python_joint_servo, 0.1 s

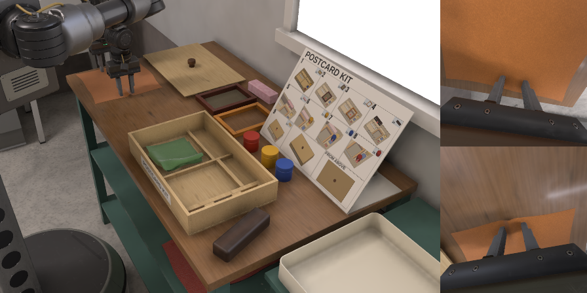R joints 89 -7 -118 81 -63 4 109, 488 21 13, 0 0 -100, -94 35 0, 32. L joints 93 22 -125 85 -57 6 44, 563 227 13, 0 0 -100, -94 34 0, 35. Torso joints 736. Base. Camera -414 -1212 842, 61 53 -59, 65 -76 0
right.servo_j([1.562, -0.130, -2.054, 1.408, -1.094, 0.067, 1.909])
right.gripper.move(0.032)
left.servo_j([1.623, 0.382, -2.177, 1.478, -0.991, 0.101, 0.759])
left.gripper.move(0.035)
torso.move(0.736)
base.move(0.000, 0.000, 0.000)

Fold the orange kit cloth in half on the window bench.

right.servo_j([1.555, -0.136, -2.060, 1.390, -1.090, 0.071, 1.899])
right.gripper.move(0.025)
left.servo_j([1.616, 0.380, -2.180, 1.463, -0.986, 0.104, 0.749])
left.gripper.move(0.029)
